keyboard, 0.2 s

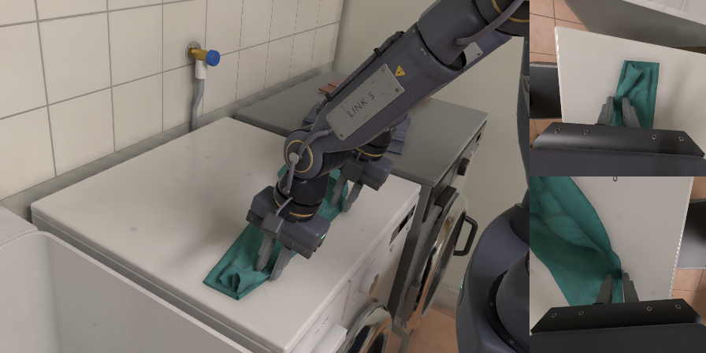R 201 503 844, -17 98 10, 84 20 -50, 17. L 57 501 625, -18 98 10, -84 -20 50, 17. Base. Camera 525, 5 48 88, 100 -10 0

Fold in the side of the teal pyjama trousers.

R> d9 f1 s6 k1 l3 L> d9 f1 s5 k1 l3
